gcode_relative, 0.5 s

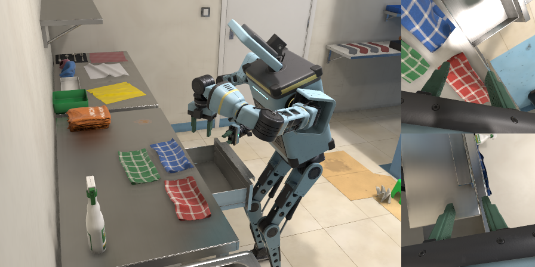R 228 -211 835, 84 55 0, 0 0 100, 46. L 499 179 1121, 0 0 -100, -68 73 0, 60. Base. Camera 989 1585 1887, -29 -84 -46, -95 31 3

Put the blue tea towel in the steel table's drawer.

T1 G91 G1 X18.5 Y-61.0 Z8.1 A1.0 B1.3 C0.6 S49.8
T2 G91 G1 X8.2 Y-9.5 Z-10.4 A0.0 B0.0 C-6.1 S60.3
